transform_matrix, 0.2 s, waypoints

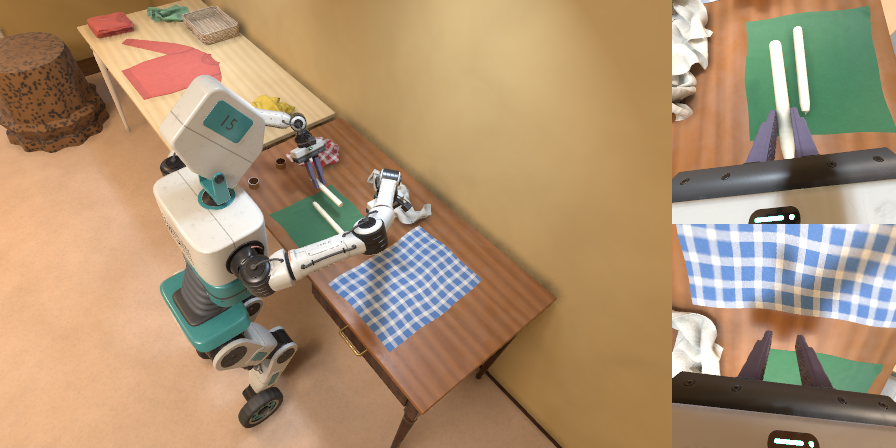R 573 -176 872, 0 0 -100, -100 4 0, 39. L 543 152 863, 2 -50 -87, -100 -2 -1, 22. Base. Camera -217 -845 2118, 42 49 -77, 78 -62 3
right matrix: -0.040 -0.999 -0.002 0.573 -0.999 0.040 0.004 -0.176 -0.004 0.002 -1.000 0.872; gripper: 0.039
left matrix: 0.008 -1.000 0.020 0.543 -0.867 -0.017 -0.498 0.152 0.498 -0.014 -0.867 0.863; gripper: 0.022
base: 0.000 0.000 0.000

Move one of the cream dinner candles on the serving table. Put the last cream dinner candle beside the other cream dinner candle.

right matrix: -0.040 -0.999 -0.001 0.579 -0.999 0.040 0.001 -0.197 -0.001 0.001 -1.000 0.872
left matrix: -0.010 -1.000 0.010 0.540 -0.867 0.003 -0.499 0.116 0.499 -0.013 -0.867 0.852; gripper: 0.017
